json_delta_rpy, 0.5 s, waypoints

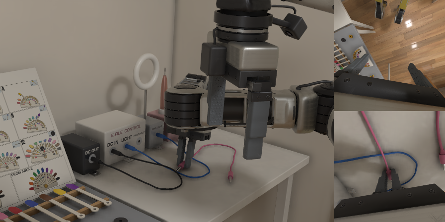R 244 -553 14, 14 13 -98, -70 72 0, 12. L 399 62 338, 0 0 -100, 0 100 0, 110. Base. Camera 658 614 555, -28 -91 -31, -96 28 5

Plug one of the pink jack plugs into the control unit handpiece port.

{"right": {"position": {"x": 16.7, "y": -10.7, "z": 34.7}, "rotation": {"roll": 1.4, "pitch": -1.7, "yaw": -37.3}, "grip": 0.00}}
